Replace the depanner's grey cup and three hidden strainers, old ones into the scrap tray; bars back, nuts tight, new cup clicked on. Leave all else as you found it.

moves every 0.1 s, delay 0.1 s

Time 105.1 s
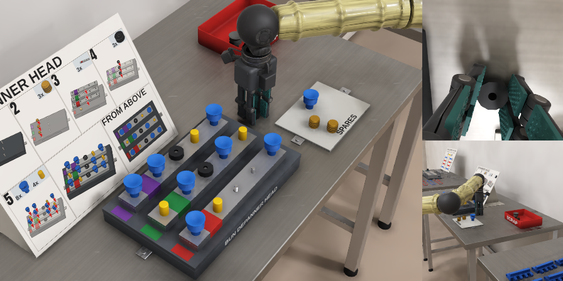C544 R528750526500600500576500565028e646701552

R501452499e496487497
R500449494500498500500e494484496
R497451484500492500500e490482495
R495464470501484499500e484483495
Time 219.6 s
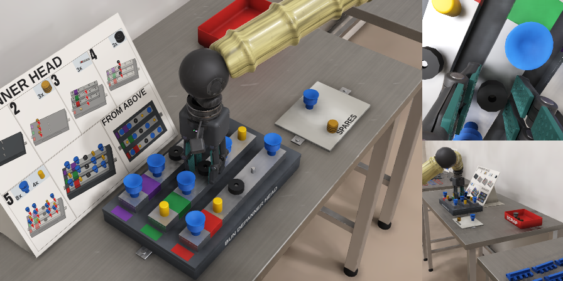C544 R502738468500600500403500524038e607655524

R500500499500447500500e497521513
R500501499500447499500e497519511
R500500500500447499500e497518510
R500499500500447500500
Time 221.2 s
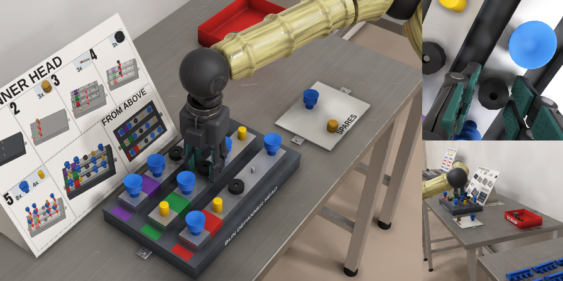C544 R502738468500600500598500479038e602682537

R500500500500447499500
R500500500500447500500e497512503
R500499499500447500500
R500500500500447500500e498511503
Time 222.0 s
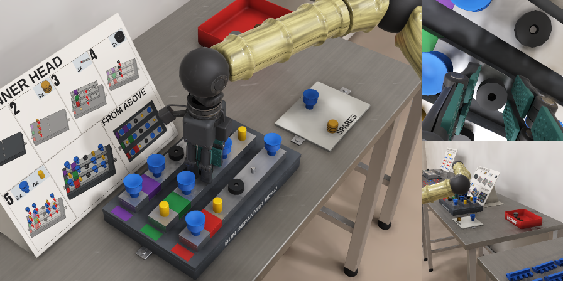C544 R502738468500600500521500598038e600691539

R500500499500491500479
R500500499500499500500
hold
hold
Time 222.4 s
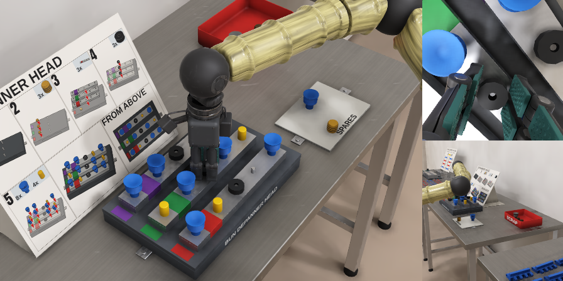C544 R502738468500600500505500600027e600691539

R500500500500507500500
R500500500500527500500e500497499
R500500499500545500500
R500500499500551500500e502491498
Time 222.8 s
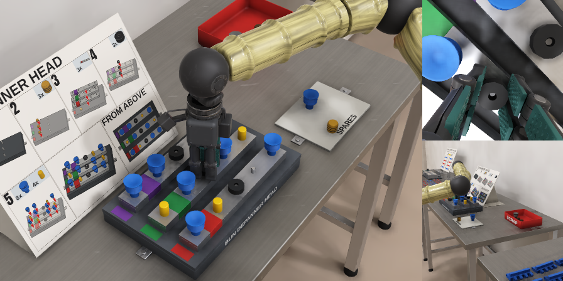C544 R502738468500600500532500595027e600689539

R500500499500552500500
R500500499500553500500e503491498
R500500499501553500500
R500500499500553500500e502490497
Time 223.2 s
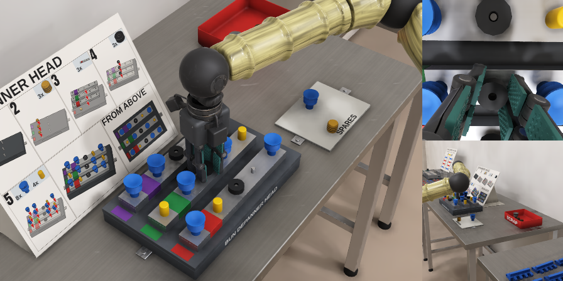C544 R502738468500600500594500535027e601685537

R499500499500553500500
R499500499501553500500e502490497
R499500499501553500500
R499500499500553500500e502489496
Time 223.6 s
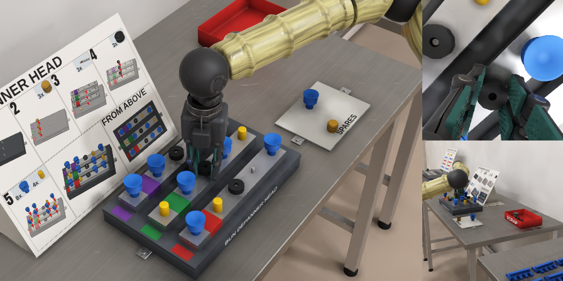C544 R502738468500600500591500458027e602680536

R499500499500553501500
R499500499501553500500e502488496
R499500499501552500500
R499500499500553501500e503487495
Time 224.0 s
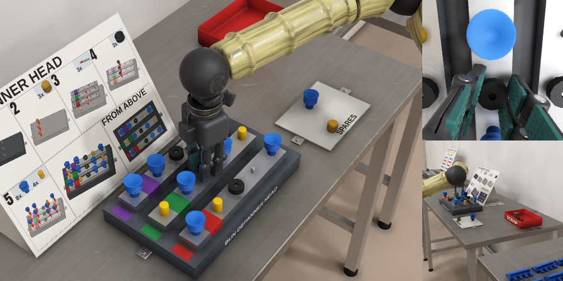C544 R502738468501600500543500410027e603674534

R499500499500553501500
R499500499501553501500e502486494
R499500499501552500500
R499500499500553500500e502485492
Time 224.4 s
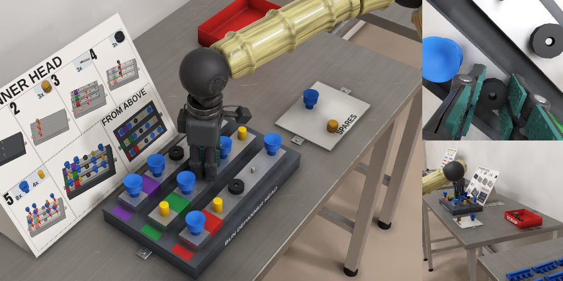C544 R502738468500600500457500410027e605668531

R499500499501553500500e503485492
R499500499501552500500
R499500499500553500500e502482490
R499500499500553500500e502483490
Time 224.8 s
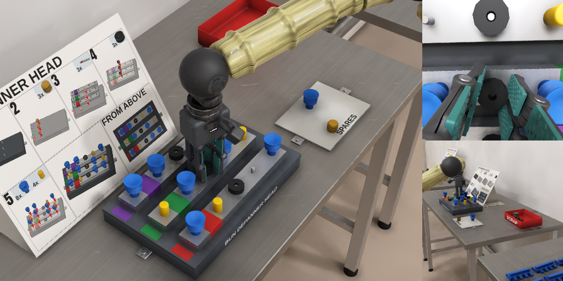C544 R502738468500600500409500458027e606661528

R499500499501553500500e502481489
R499500499501554500500e502480487
R499500499500553500500
R499500499500535500500e501486490
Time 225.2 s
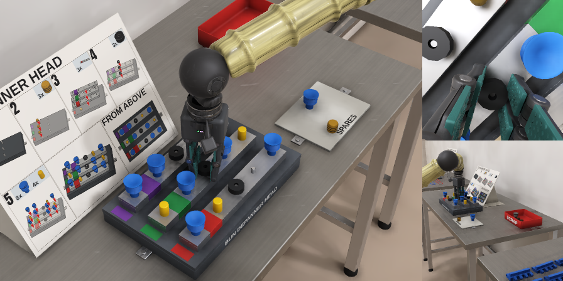C544 R502738468500600500407500536027e607653522

R499500499501513500500
hold
hold
R499499499500500500511
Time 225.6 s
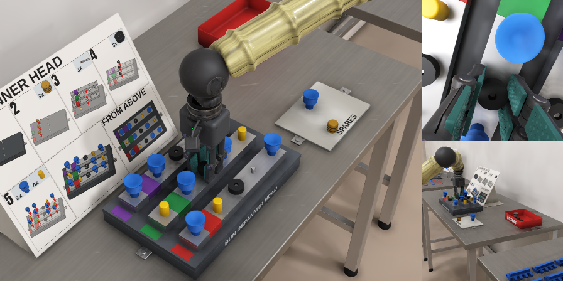C544 R502738469500600500417500555027e607652521

hold
hold
R500500499
R500500499500497500500
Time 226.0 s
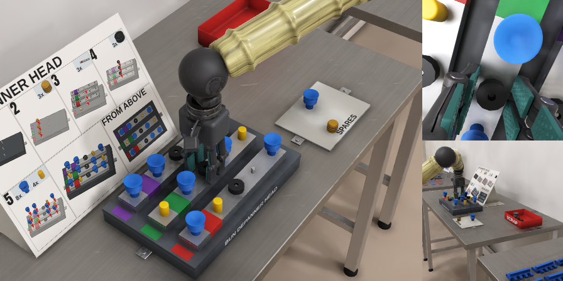C544 R502738468500600500417500555038e607651521

R500500499500479500500e499509507
R500500500500457500500e498518512
R500501501500448500500e498521514
R500500500500447500500
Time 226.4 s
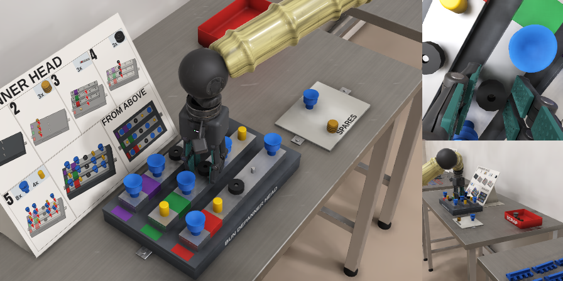C544 R502738468500600500400500507038e606658525

R501499499500447500500e497518511
R500499499500447500500e497520512
R500501500500447500500
R500501500500447500500e497517508
